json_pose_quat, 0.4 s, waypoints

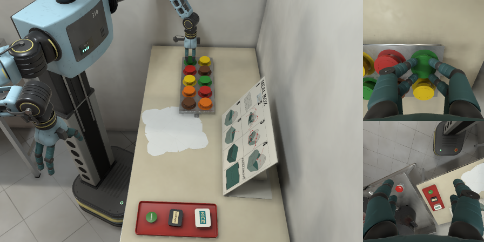R 268 -394 373, 0 0 -100, 0 100 0, 112, tips 19 -66 131, 19 66 131, -19 66 131, -19 -66 131. L 265 537 57, 0 0 -100, -40 92 0, 20, tips 18 17 131, 19 -19 131, -19 -19 131, -19 19 131. Base. Camera 814 -712 1134, -28 58 -76, 90 44 0
{"right": {"position": [0.268, -0.394, 0.373], "rotation": [0.000, 0.000, 1.000, 0.000], "gripper": 0.112, "thumb": [0.019, -0.066, 0.131], "index": [0.019, 0.066, 0.131], "middle": [-0.019, 0.066, 0.131], "ring": [-0.019, -0.066, 0.131]}, "left": {"position": [0.265, 0.537, 0.057], "rotation": [0.002, -0.202, 0.979, 0.000], "gripper": 0.020, "thumb": [0.018, 0.017, 0.131], "index": [0.019, -0.019, 0.131], "middle": [-0.019, -0.019, 0.131], "ring": [-0.019, 0.019, 0.131]}, "base": [0.000, 0.000, 0.000]}

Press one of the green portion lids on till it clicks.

{"right": {"position": [0.267, -0.394, 0.373], "rotation": [0.000, 0.000, 1.000, -0.001]}, "left": {"position": [0.264, 0.535, 0.043], "rotation": [0.001, -0.206, 0.979, 0.000], "gripper": 0.005, "thumb": [0.019, 0.015, 0.131], "index": [0.019, -0.009, 0.130], "middle": [-0.019, -0.010, 0.130], "ring": [-0.019, 0.010, 0.130]}}
